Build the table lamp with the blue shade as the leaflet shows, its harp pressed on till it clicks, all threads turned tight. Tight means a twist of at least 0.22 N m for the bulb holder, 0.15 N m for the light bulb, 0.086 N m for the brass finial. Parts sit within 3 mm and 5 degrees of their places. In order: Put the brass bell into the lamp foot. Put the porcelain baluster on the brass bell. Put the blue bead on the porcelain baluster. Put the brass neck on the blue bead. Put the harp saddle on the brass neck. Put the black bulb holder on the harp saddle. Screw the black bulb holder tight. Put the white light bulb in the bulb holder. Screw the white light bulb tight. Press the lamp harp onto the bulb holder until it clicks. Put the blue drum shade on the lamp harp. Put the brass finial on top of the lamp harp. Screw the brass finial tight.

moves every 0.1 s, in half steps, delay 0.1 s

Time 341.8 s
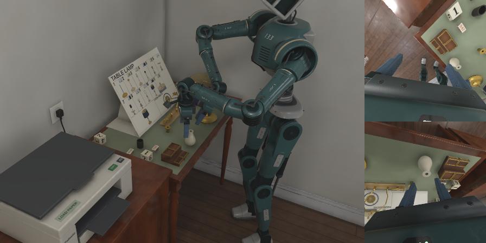C532 R524752657457590501499500400047e532658714 L508728602500600500488500599110e572681564

R493516500e501518512
R497510500e502524513
R498506501e502522513
R498502501
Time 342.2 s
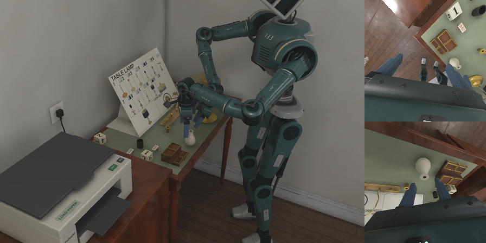C532 R523756656459591497506500400047e532661716 L508728602500600500488500599110e573681564

hold
hold
R494512502
R490526503500500497500
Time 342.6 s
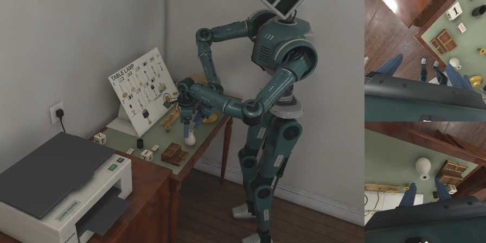C532 R523756656459591497506500400047e532662716 L508728602500600500488500599110e573681564

R482546503
R477556500500500500500e512546499
R479550498e515554506
R486534498
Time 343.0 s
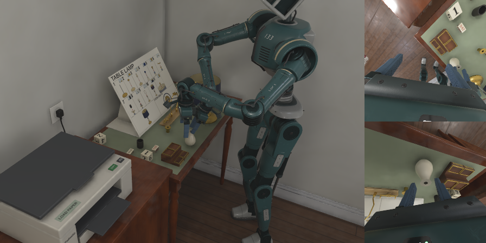C532 R519766657459591498506500400047e534668716 L508729602500600500488500599110e573682564

R491516502
hold
hold
R500500500500500500478
R500500500
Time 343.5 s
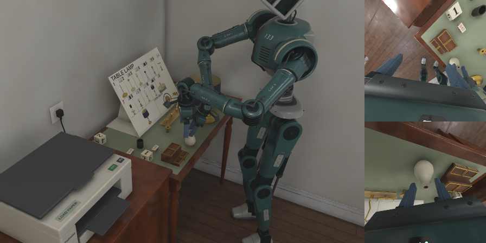C532 R517769657459591497506500400047e535673717 L508728602500600500488500599110e572681564

hold
hold
hold
R500500500500500500494
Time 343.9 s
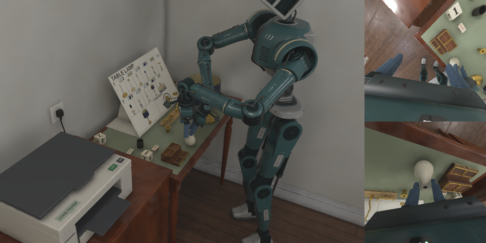C532 R517769657459591498506500400029e535673717 L508728602500600500488500599110e572681564

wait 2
R500484500
R501466502500504500500
R501436504500516500500
R507414512500532500500
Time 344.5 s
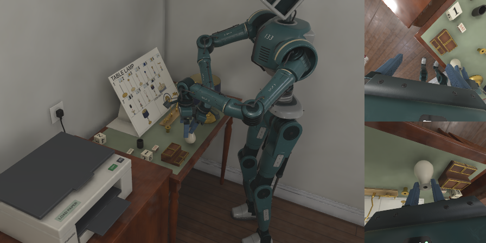C532 R517763657459591499502500400029e534670718 L508728602500600500488500599110e572681564

R518394531500554500500
R534386552500570500500e486448528
R546388568500578500500e488448534
R552394581502580499500
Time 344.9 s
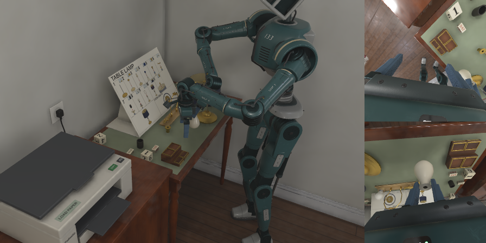C532 R523743664462591514464499407029e531662722 L508728602500600500488499599110e572682564

R557400590502580499500
R560404595502580499500
R562410601502580499500e503450568
R558420604502580499500e508424571
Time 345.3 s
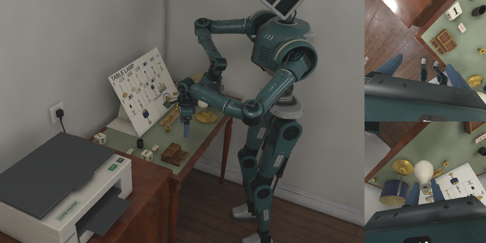C532 R535722683476592532420500440029e530654734 L508728602500600501488499599110e572682564

R546442603503572500500e514430579
R534466597502562499500e524460582
R522488576502546499500
R509500553502532499500
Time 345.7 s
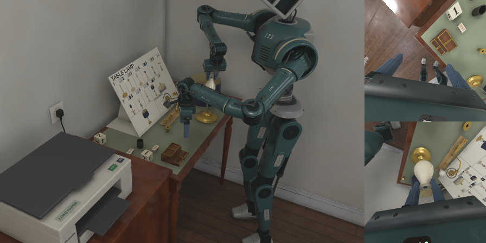C532 R544712703493592539401500484029e534642750 L508728602500600500488500599110e573681564

R502508526502516499500
R502510509
R500508500
hold
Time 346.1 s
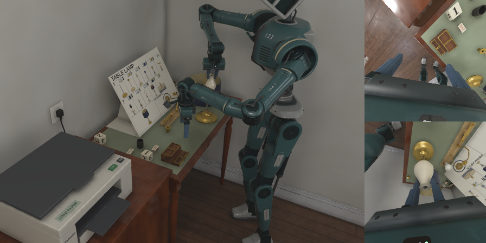C532 R545713708498591541400500494029e536642757 L508728602500600500488500599110e573681564

hold
R500500500
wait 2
R498500511
R499500526
R497500547
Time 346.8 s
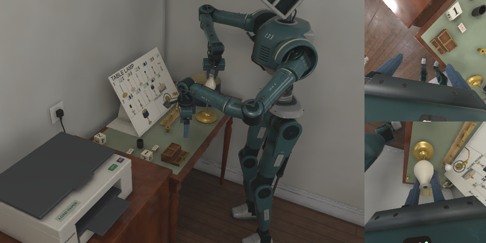C532 R545714709498591541400500494029e536643758 L508728602500600500488499599110e573681564

R497502562502500499500
R497506562
R497512552
R498520531502500499500
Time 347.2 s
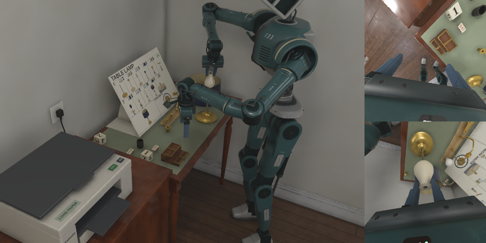C532 R544715720498591541400501494029e543643769 L508728602500600500488499599110e573681564

R500528513
R500536503
R500544500
R500564500
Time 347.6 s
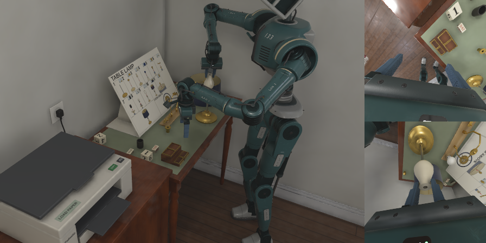C532 R544720724499591541400502494029e545646772 L508728602500600500488499599110e573681564

R500582500e490540483
R500596500e489546478
R500602500e490550477
R500596500
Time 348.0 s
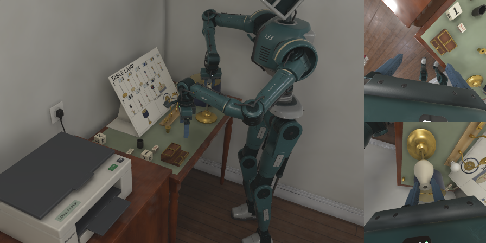C532 R544737724499591541400502494029e543654769 L508729602500600500488500599110e573682564

R500582500
R500558500
R500536500
R500518500
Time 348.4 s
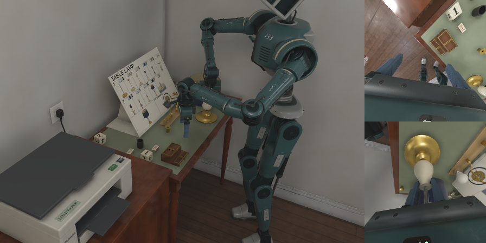C532 R544754724499591541400502495029e542664764 L508728602500600500488500599110e573681564

hold
hold
R501502502500500500519
hold
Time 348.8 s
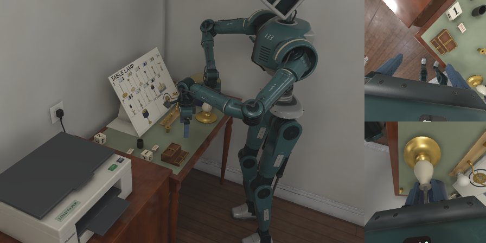C532 R544756724499591541400501494029e542665763 L508728602500600500488500599110e573681564

hold
R500498500
hold
hold
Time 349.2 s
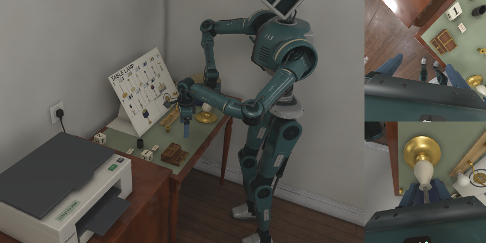C532 R544756724499591541400501494048e542665764 L508728602500600500488500599110e573681564

hold
R501486494 L510500493
R502470486 L521502484
R502452476498510501500 L539506471
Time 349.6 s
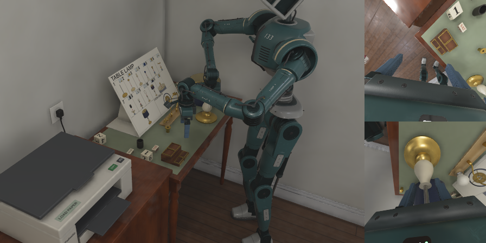C532 R544753723499591541400502494048e541664763 L510729601500600500488500599110e574682562

R500440470498522501500 L553508461
R494432465497546500500e491470494 L566508451
R484428462497566500500 L574508445
R475426459498576501500 L571510447
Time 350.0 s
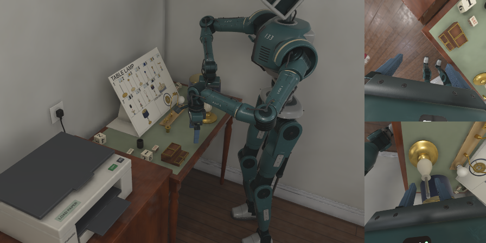C532 R543742717508592539402501518048e540660763 L521730593499600500487500599110e583681555

R469426461498578501500 L561508457
R462426466497580502500 L545506469499500498500
R459428471497580502500e502468509 L530504477
R457426475497580502500
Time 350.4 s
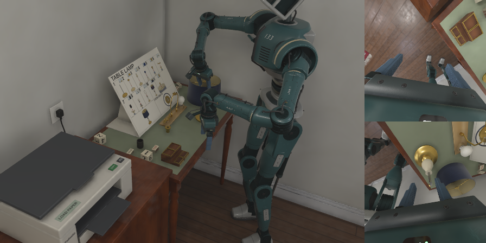C532 R536726709526593527427501568048e540655764 L532732584499600500488500599110e596678547

R454424482498578501500 L505500496
R454424492500578503500
R453424497500578503500
R454424505500580503500
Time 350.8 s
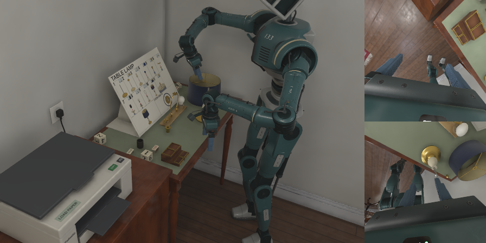C532 R527710706534594508476500597048e541648767 L533732583500600500488500599110e598677545

R455424513500580503500e522468533
R457426522501578504500e526466535
R457426529502578503500e528470534
R460430537501578502500e532478536
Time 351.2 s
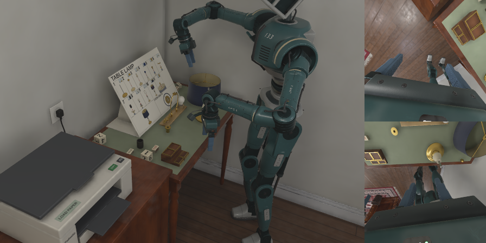C532 R518694710531594489533501595048e546642774 L533732583500600500487500599110e598677546

R462430543502580503500e540474540
R467434549502578503500
R471438551503576500500
R475446551503568500500
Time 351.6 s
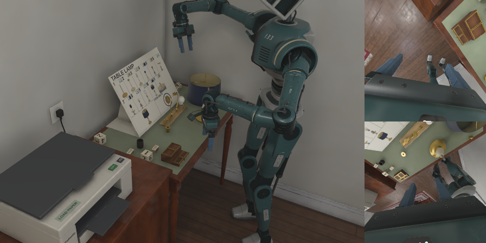C532 R510679719519595475579501562048e554637782 L533732583500600500488500599110e598678546

R480456547503558500500
R487470537503544500500
R492480526503530500500
R495490514501516502500
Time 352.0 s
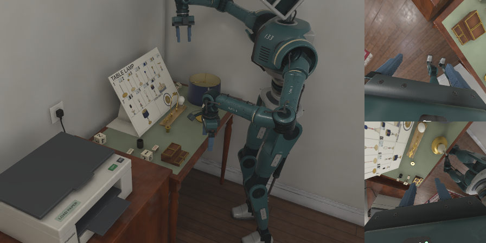C532 R507671728508595471596500527048e560635787 L533731583500600500488500599110e598677545

hold
hold
hold
B501502500
B506508500
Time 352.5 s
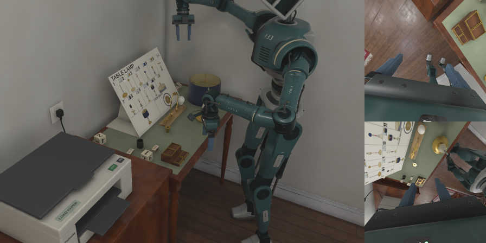C532 R507670729506596471597501523048e562635788 L533732583500600500488500599110e598677545

B512517500
B517525500
B519529501
B519528501
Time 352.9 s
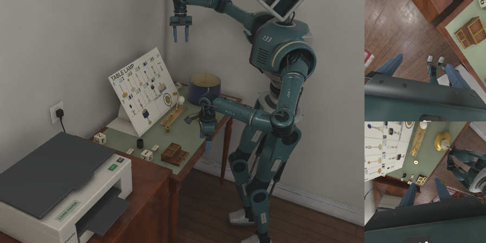C532 R502670721506596471597501523048e558635781 L529732575500600500488500599110e595677539

B516523500
B511516500
hold
hold
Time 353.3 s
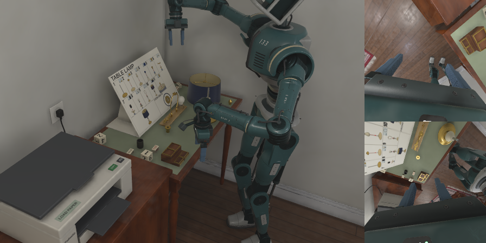C532 R497670710506596471597500523048e552635770 L524732565500600500487500599110e589677527

hold
hold
R499500498
hold
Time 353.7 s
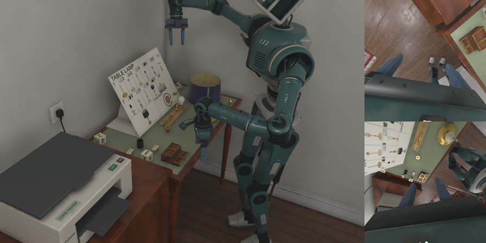C532 R498670711506596471597501523048e553635770 L525732566500600500487500599110e590677528

hold
hold
R500502500 L500502500
R500510500e500510500 L500510500e500510500
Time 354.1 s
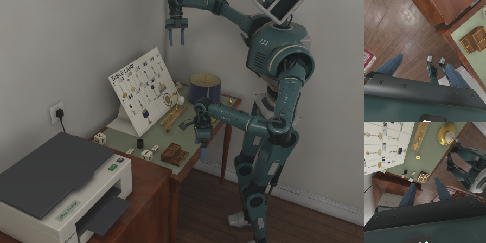C532 R498670711506596471597501523048e553635770 L525732566500600500487500599110e590677528

R500522500e500522500 L500522500e500522500
R500532500e500532500 L500532500e500534500
R500540500e500540500 L500540500e500540500
R500548500e500546500 L500548500e500544500
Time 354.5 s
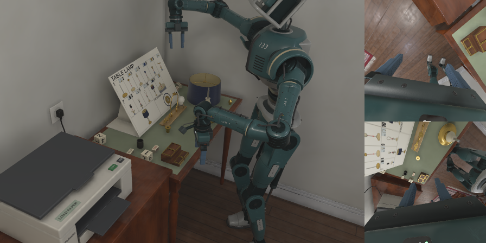C532 R498676711506596471597501523048e553639770 L525737566500600500487500599110e590681528

R500554500e500548500 L500554500e501548502
R500550500e500546500 L500550500e501546502
R500544500e500542500 L500544500e500542500
R500540500e500542500 L500540500e500542500
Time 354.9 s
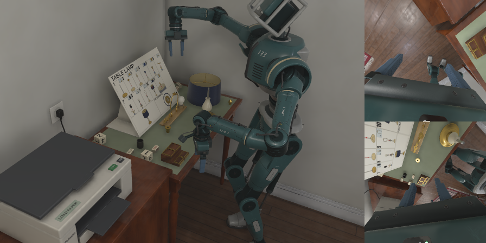C532 R498686711506596471597501523048e553649771 L525748566500600500487500599110e590691528

R500542500e500542500 L500542500e500542500
R500542500e500542500 L500542500e500542500
R500542500e500542500 L500542500e500542500
R500540500e500542500 L500540500e500542500
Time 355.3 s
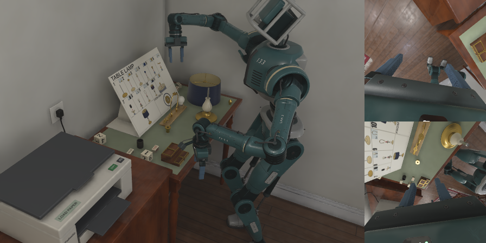C532 R498695711506596471597501523048e553658771 L525756566500600500487500599110e590700528

R500542500e500542500 L500542500e500542500
R500542500e500542500 L500540500e500542500
R500542500e500542500 L500542500e500542500
R500542500e500542500 L500542500e500542500
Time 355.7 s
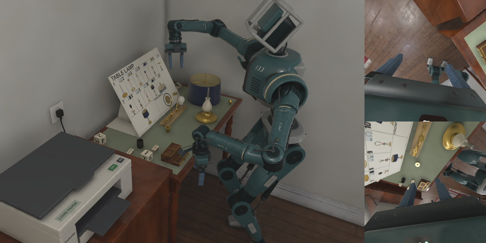C532 R498705711506596471597501523048e553669771 L525766566500600500487500599110e590711528

R500542500e500542500 L500542500e500542500
R500540500e500540500 L500540500e500540500
R500538500e500538500 L500538500e500538500
R500538500e500538500 L500538500e500538500
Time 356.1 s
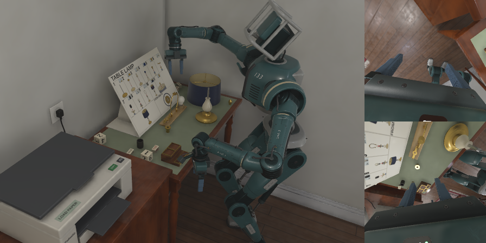C532 R498713711506596471597501523048e553675771 L525774566500600500487500599110e590718528

R500538500e500540500 L500540500e500540500
R500540500e500540500 L500540500e500540500
R500536500e500538500 L500536500e499538498
R500528500e499536498 L500528500e499538498
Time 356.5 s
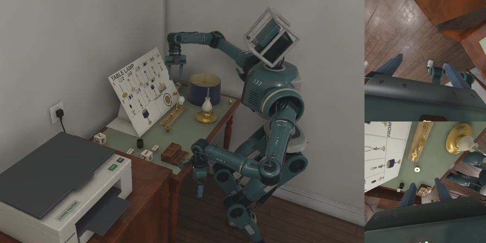C532 R498721711506596471597501523048e553683771 L525782566500600500487500599110e590726528

R500516500e499526498 L500518500e499526498
hold
hold
R500502500
